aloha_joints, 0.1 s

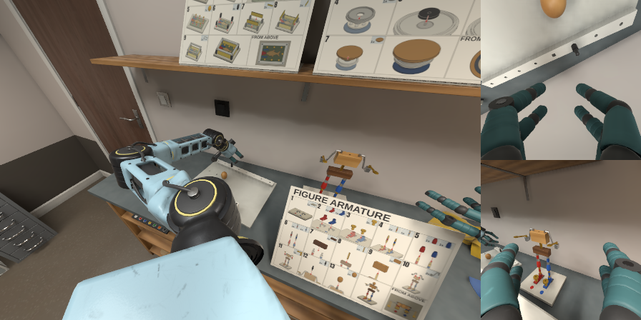R joints 68 -2 -53 42 -55 45 -167, 642 164 337, 21 97 -8, 98 -21 0, 112, tips 19 -66 131, 19 66 131, -19 66 131, -19 -66 131. L joints 101 131 -111 94 -97 38 69, 260 736 149, 54 36 -76, -32 92 21, 40, tips 18 28 131, 19 -28 131, -19 -28 131, -19 28 131. Torso joints 800. Base. Head 72 38. Camera 79 85 652, 24 75 -62, 95 -30 0
[1.765, 2.290, -1.940, 1.635, -1.694, 0.655, 1.198, 0.36, 0.018, 0.028, 0.131, 0.019, -0.028, 0.131, -0.019, -0.028, 0.131, -0.019, 0.028, 0.131, 1.195, -0.030, -0.926, 0.726, -0.953, 0.791, -2.912, 1.00, 0.019, -0.066, 0.131, 0.019, 0.066, 0.131, -0.019, 0.066, 0.131, -0.019, -0.066, 0.131, 0.800, 0.000, 0.000, 0.000, 1.264, 0.668]

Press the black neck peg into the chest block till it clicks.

[1.964, 2.204, -2.110, 1.337, -1.518, 0.582, 1.180, 0.36, 0.018, 0.029, 0.131, 0.019, -0.029, 0.131, -0.019, -0.028, 0.131, -0.019, 0.028, 0.131, 1.195, -0.030, -0.926, 0.727, -0.952, 0.792, -2.912, 1.00, 0.019, -0.066, 0.131, 0.019, 0.066, 0.131, -0.019, 0.066, 0.131, -0.019, -0.066, 0.131, 0.799, 0.000, 0.000, 0.000, 1.264, 0.669]
